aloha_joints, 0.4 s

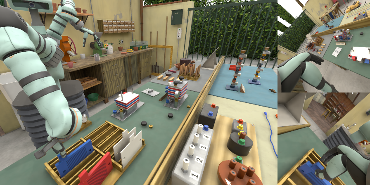R joints 52 124 -123 96 -57 78 -18, 10 -576 141, 0 0 -100, -43 90 0, 25, tips 13 21 104, 17 58 105, 3 59 105. L joints 146 38 -86 120 -104 96 -97, 282 -47 452, -1 1 -100, -100 -3 1, 81, tips 13 10 103, 18 -89 104, 3 -90 105. Torso joints 316. Base. Camera 106 -1010 537, 43 79 -44, 87 -49 -3
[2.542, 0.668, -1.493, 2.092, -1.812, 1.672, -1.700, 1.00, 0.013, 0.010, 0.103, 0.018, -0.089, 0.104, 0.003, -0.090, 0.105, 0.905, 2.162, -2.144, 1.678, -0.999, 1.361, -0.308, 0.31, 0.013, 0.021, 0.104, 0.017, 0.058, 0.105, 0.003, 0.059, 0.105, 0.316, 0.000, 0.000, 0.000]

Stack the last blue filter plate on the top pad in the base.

[2.542, 0.670, -1.493, 2.094, -1.812, 1.672, -1.700, 1.00, 0.013, 0.010, 0.103, 0.018, -0.089, 0.104, 0.003, -0.090, 0.105, 0.905, 2.117, -2.181, 1.664, -0.950, 1.306, -0.309, 0.29, 0.012, 0.020, 0.104, 0.017, 0.059, 0.105, 0.003, 0.058, 0.105, 0.316, 0.000, 0.000, 0.000]
